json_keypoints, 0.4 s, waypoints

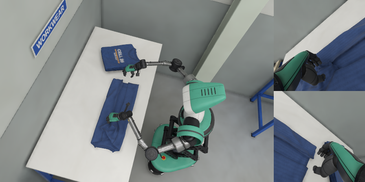R 638 -264 963, 0 0 -100, 100 -1 0, 41, tips 15 19 124, 21 75 125, 4 74 125, -12 75 122, -28 77 109. L 646 150 888, 0 0 -100, -100 -1 0, 35, tips 15 -22 125, 21 -72 126, 4 -72 125, -13 -73 121, -27 -75 109. Base. Camera 477 905 2623, 3 -53 -85, -96 -24 12
{"right": {"points": [639.0, -263.9, 1083.4, 608.2, -263.6, 963.6, 668.8, -264.0, 963.3], "thumb": [15.3, 19.0, 124.3], "index": [20.7, 74.7, 125.3], "middle": [4.0, 74.5, 124.9], "ring": [-12.4, 75.1, 121.8], "little": [-27.9, 76.8, 109.0]}, "left": {"points": [645.9, 150.2, 1008.1, 618.6, 149.5, 888.0, 673.8, 150.0, 888.2], "thumb": [14.9, -21.8, 124.6], "index": [21.2, -71.9, 125.6], "middle": [4.1, -72.2, 125.3], "ring": [-12.5, -72.8, 121.5], "little": [-27.3, -74.7, 109.3]}, "base": [0.0, 0.0, 0.000]}

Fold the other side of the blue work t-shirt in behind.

{"right": {"points": [639.2, -264.3, 1083.3, 608.1, -264.0, 963.5, 669.3, -264.3, 963.2], "thumb": [15.2, 19.1, 124.3], "index": [20.8, 74.9, 125.4], "middle": [4.0, 74.7, 125.0], "ring": [-12.8, 74.6, 122.0], "little": [-27.8, 76.9, 108.9]}, "left": {"points": [649.7, 161.3, 986.1, 622.0, 160.6, 866.1, 677.2, 161.2, 866.1], "thumb": [15.1, -22.5, 124.6], "index": [21.2, -72.0, 125.6], "middle": [4.1, -71.3, 125.2], "ring": [-12.5, -72.4, 121.4], "little": [-27.2, -74.8, 109.3]}, "base": [-0.2, 0.1, 0.000]}
